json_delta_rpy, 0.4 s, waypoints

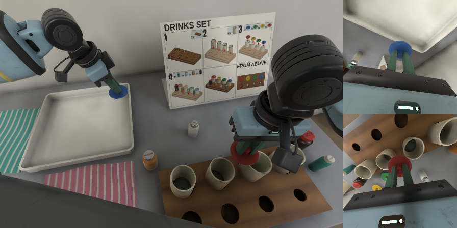R 387 -117 155, 0 -1 -100, -21 98 -1, 16. L 541 276 129, 21 -24 -95, 78 62 1, 17. Base. Head 12 52. Camera 193 16 488, 60 13 -79, 21 -98 0

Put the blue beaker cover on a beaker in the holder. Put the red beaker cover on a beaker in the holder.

{"right": {"position": {"x": -52.2, "y": 87.7, "z": -2.4}, "rotation": {"roll": 0.1, "pitch": 0.3, "yaw": 9.3}, "grip": 0.12}, "left": {"position": {"x": -40.7, "y": 14.3, "z": 13.7}, "rotation": {"roll": -0.1, "pitch": 0.4, "yaw": 0.9}, "grip": 0.12}, "base": {"forward": -0.1, "left": -0.1, "turn_left": 0.0}, "head": {"pan": 0.1, "tilt": 0.0}}
